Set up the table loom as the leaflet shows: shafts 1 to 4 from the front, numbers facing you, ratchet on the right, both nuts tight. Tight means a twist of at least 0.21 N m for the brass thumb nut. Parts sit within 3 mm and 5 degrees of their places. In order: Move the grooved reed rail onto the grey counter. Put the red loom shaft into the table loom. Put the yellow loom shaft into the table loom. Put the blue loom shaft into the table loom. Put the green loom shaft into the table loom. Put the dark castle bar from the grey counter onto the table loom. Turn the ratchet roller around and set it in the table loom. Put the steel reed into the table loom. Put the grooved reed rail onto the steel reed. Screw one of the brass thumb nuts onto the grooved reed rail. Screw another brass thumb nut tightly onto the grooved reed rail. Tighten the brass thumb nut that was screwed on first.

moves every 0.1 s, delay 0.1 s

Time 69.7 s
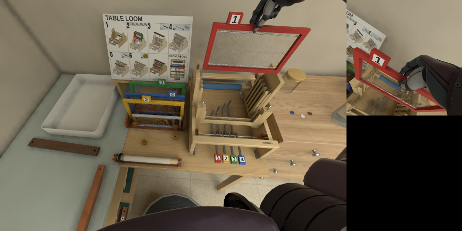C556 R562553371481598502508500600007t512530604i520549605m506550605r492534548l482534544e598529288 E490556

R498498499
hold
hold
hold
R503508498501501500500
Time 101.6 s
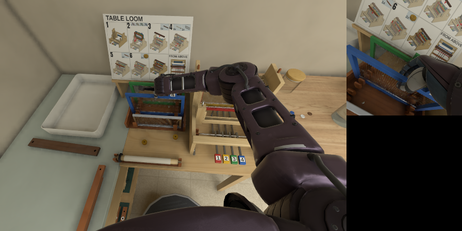C556 R477635373475597502508500600016t512525605i520554606m506553605r491534555l482533550e540563319 E490556

Rt500505500i500494500m500495500
Rt500503500i500494500m500494500
Rt501505498i500498499m500498499
Rt501511496i499496498m499497498r500500498l501501498
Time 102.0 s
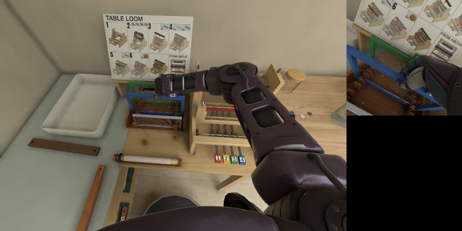C556 R477636373474597502508500600009t512527605i520549606m506549606r491534555l482533550e541563319 E490556

Rt502518493i498494497m499495496
Rt502516494r500500497
R499493498t502516495i498491497m500492497l500500498
R499482498t502515495i499491497m500492497r500500498
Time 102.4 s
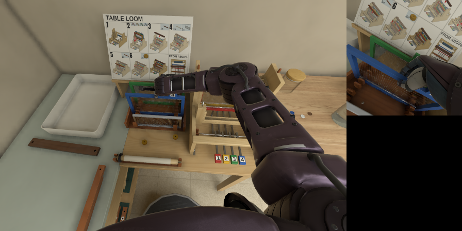C556 R477636373475597502508500600007t512530604i520549606m505550605r491534554l482533548e541563319 E490556

R499468499r500500498l500500498
R500456500e509472504
R499448499r500500498l501501498e510467503
R499443499e509464502
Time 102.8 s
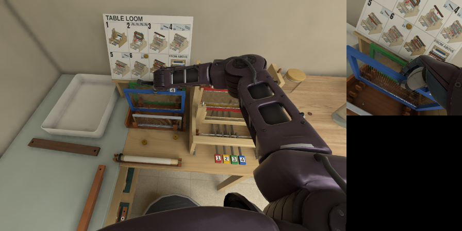C556 R477625372475597502508500600007t513529604i520549606m506549605r491534551l482533546e543557320 E490556

R499441498i498492497r500500498l500500498e508464500
R500441498e506465499
R500440499r500501498l500500498e506466497
R499440499e504468496
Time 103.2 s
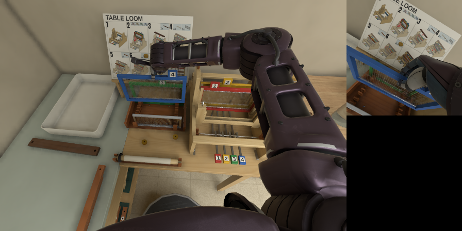C556 R478602372474597503508500600007t512529604i520549606m506549605r492534549l482534544e547542320 E490556

R499440499e503469495
R499441498e501470494
R499440499r500501499l500501500e500471493
R499441498e497473493
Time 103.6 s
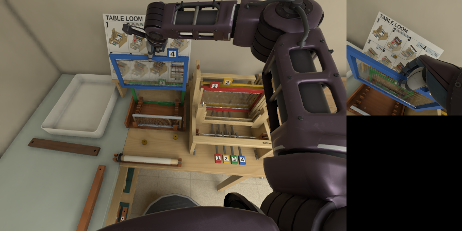C556 R478578373474597502508500600007t512529604i520549606m506549605r492535548l482534543e548530318 E490556

R504442500e500474492
R513446502e505477491
R527458506e516485491
R542476509e528495492
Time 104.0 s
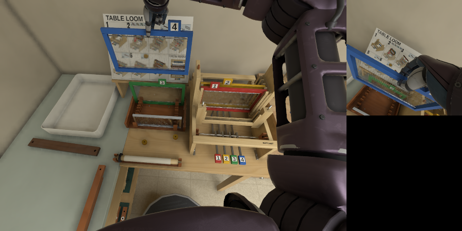C556 R480555373475597502508500600007t512529604i520549606m506549605r492536547l482535543e549519315 E490556

R552490512500500501500e536503492
R556496513e538507491
R556499513e535509491
R555499513e532510491
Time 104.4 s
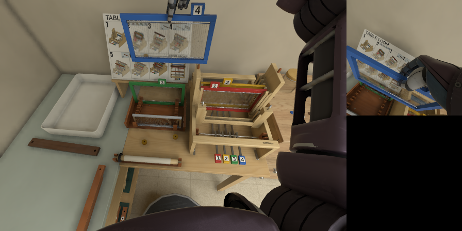C556 R499549378473596502508500600007t512529604i520549606m506549605r492536547l482535543e561519312 E490556

R554499512e529509490
R555499512e526509489
R556500512500500500500e523508489
R556500512
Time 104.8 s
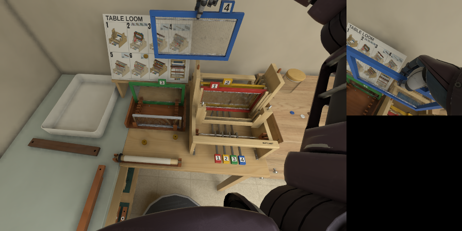C556 R519549383473596502508500600007t512529604i520549606m506549605r492536547l482535543e573523308 E490556

R555500510
R556502508
R556503505501500500500
R556505502
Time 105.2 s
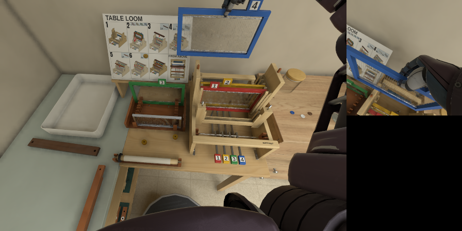C556 R545549389473596502508500600007t512529604i520549606m506549605r492536547l482535543e580526305 E490556

R550505500
R540505498
R528503497
R517501497
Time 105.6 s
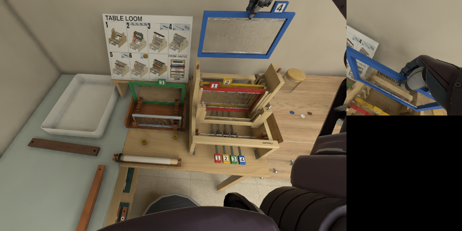C556 R565552390472596502508500600007t512529604i520549606m506549605r492536547l482535543e585530302 E490556

R509500498
R504500498
hold
hold
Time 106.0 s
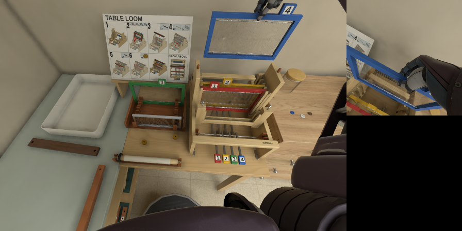C556 R571553390473596503508500600007t512529604i520549606m506549605r492536547l482535543e587531301 E490556

hold
R499509498500501500500e504502496
R499520498500502499500e507506495
R499531498e509512495
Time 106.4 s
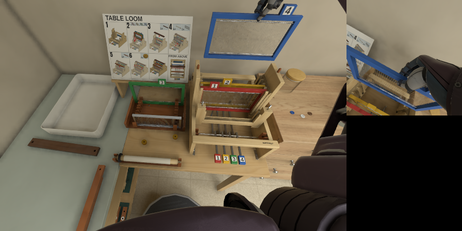C556 R571554390473596503508500600007t512529604i520549606m506549605r492536547l482535543e587531301 E490556

R499536498500501500500
R499534499
R499528499
R499519498
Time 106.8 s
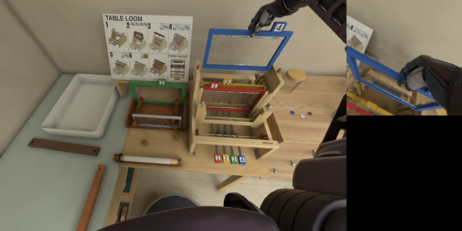C556 R571568390473596503510500600007t512529604i520549606m506549605r492536547l482535543e590537299 E490556

R499511498
R499506498
hold
R499500498
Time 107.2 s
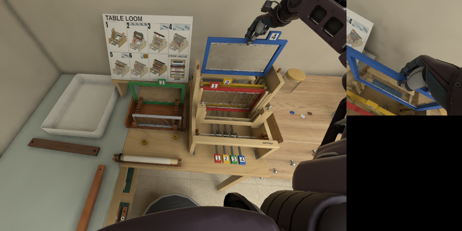C556 R571574390473596503510500600007t512529604i520549606m506549605r492536547l482535543e591539299 E490556

hold
hold
hold
hold
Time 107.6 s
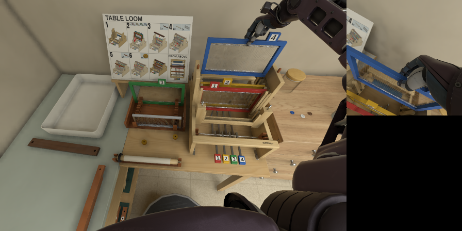C556 R571575390473596503510500600007t512529604i520549606m506549605r492536547l482535543e591539299 E490556

R498503499
R498507499501500500500
R499510499
R500509499
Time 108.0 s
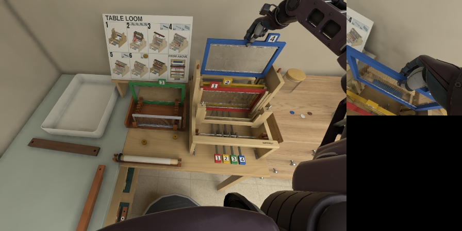C556 R571577390473596503510499600007t512529604i520549606m506549605r492536547l482535543e591540299 E490556

R499505498
hold
hold
hold
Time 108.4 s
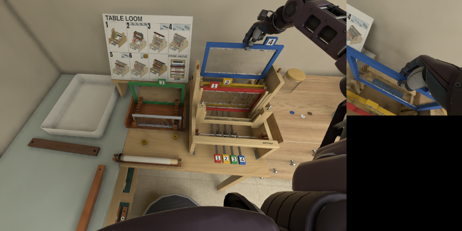C556 R571579390473596504510499600007t512529604i520549606m506549605r492536547l482535543e592541298 E490556

hold
hold
hold
hold
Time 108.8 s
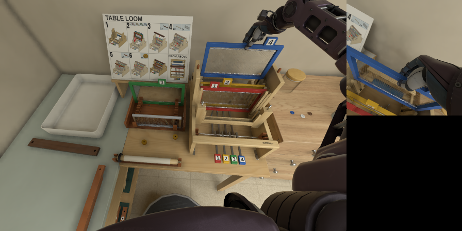C556 R571579390473596504510499600007t512529604i520549606m506549605r492536547l482535543e592541299 E490556

R499509498
R499520499
R499527499500500499500
R499529499
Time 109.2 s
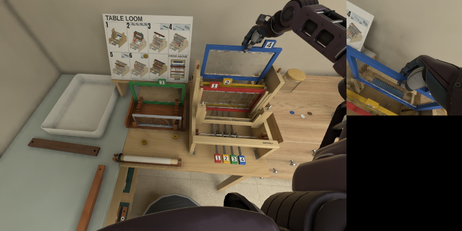C556 R571583390473596504510499600007t512529604i520549606m506549605r492536547l482535543e592543299 E490556

R498532499e499510502
R499534499e498512501
R499536498t503515495m499492496e497512504
R499538498
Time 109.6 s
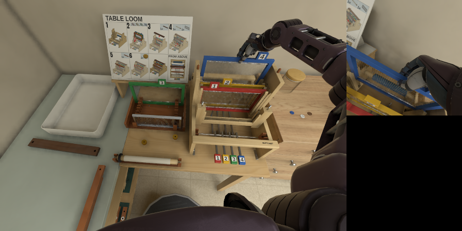C556 R571597390474596504510499600007t512529604i520549606m506549605r492536547l482535543e591548299 E490556

R499538498
R500537499
R499530499
R499523499
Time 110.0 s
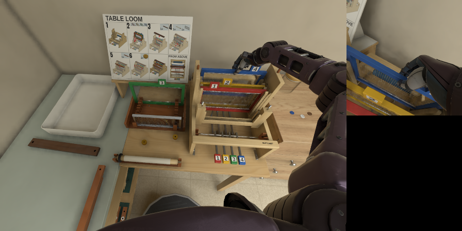C556 R571613390474596503510499600007t513529605i520549606m506549605r492536547l482535543e589554301 E490556

R499515498
R499510498
R499504498
hold
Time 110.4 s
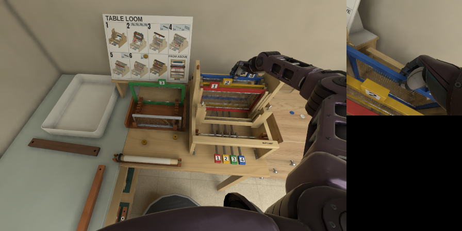C556 R571620390474596503510499600007t513529605i520548606m506549605r492536547l482535543e588559301 E490556

R500498499
hold
hold
hold
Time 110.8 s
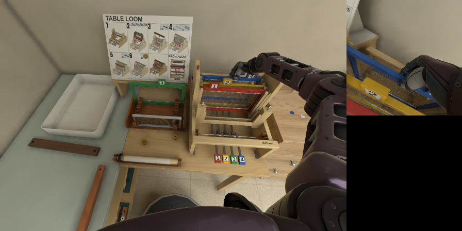C556 R571621390474596504510499600007t513529605i520548606m506549605r492536547l482535543e587559302 E490556

R499499499t501508498i499496499m499496499
Rt500501500i500500501m500499500
R499498499t500498500i500502500m500502500
Rt500496500i500504500m500504500
Rt500493499i500510499m500508499r500500501l500500501
R499499498i500507499r500499504l501498502
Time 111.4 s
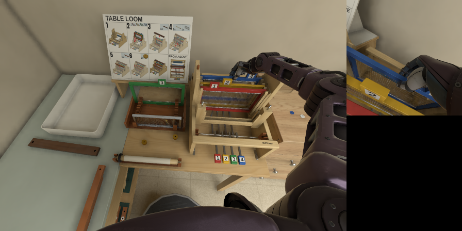C556 R571621390474596504510499600014t513525605i520551606m505552606r492536547l482535543e587559302 E490556

Rt500497500m500504500r500499503l500499503
Rr500499505l501498504
Rt500501500r500499504l500499504
Rr500499504
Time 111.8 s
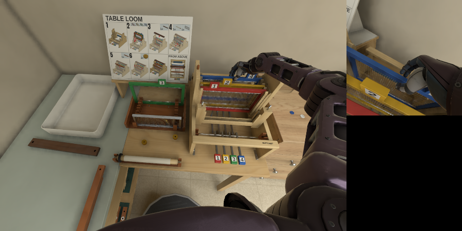C556 R571621390474596504510499600024t513521605i520557605m505557605r492534552l482533547e587559302 E490556

R499492499r500500502l500500502
R499481499i500499500r500500502
R497466498l500500501
R493454498l500500501
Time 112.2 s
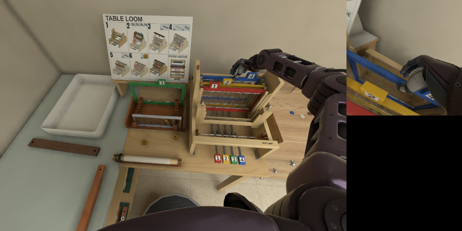C556 R571616390474596504510499600023t513522604i520557605m505557605r492534555l482533549e588557301 E490556

R486448498e506473498
R476449499e501475501
R465457500e495478505
R455467501e490486509
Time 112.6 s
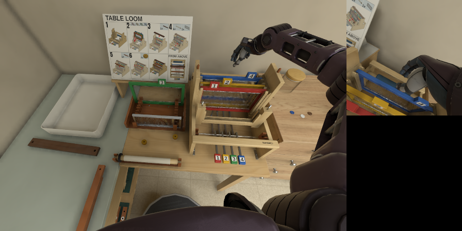C556 R564596390474596504510499599022t513522604i520556605m505557605r492534556l482533550e591547300 E490556

R448478501e484487514
R444488501499499500500
R441494501
R441497501
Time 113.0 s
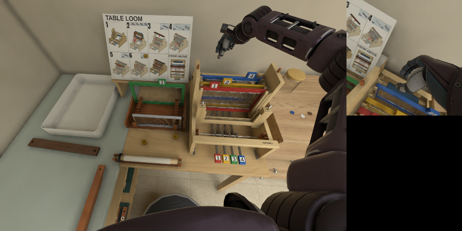C556 R547589391474597503510499600022t513522604i520556605m505557605r492534556l482533550e585542305 E490556

R441499500
R441500500
R442500501e465496517
R442499501
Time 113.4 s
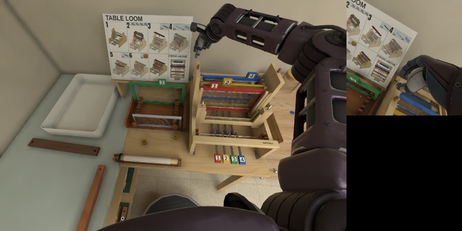C556 R520588391474597503509500600022t513522604i520556605m505557605r492534556l482533550e573541312 E490556

R441499501
R441501500
R444508500500499500500
R448519500e455511509
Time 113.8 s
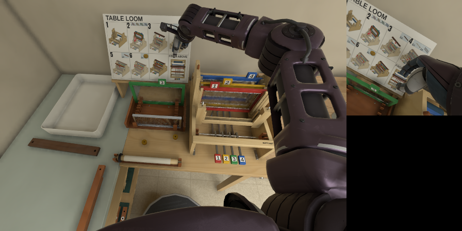C556 R497589392474597502509500600022t513522604i520556605m505557605r492534556l482533550e557541318 E490556

R459533500e461517506
R474544500e472525503
R487552499e482530500
R495556499e486534498
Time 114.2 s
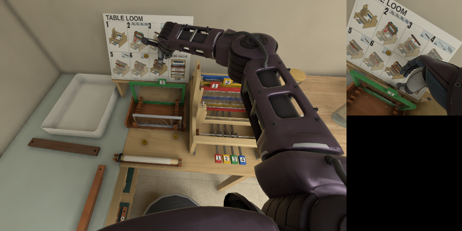C556 R484600393474597502508500600022t513522604i520556605m505557605r492534556l482533550e541547321 E490556

R499551499e486529498
R500544499
R499534499
R499525499
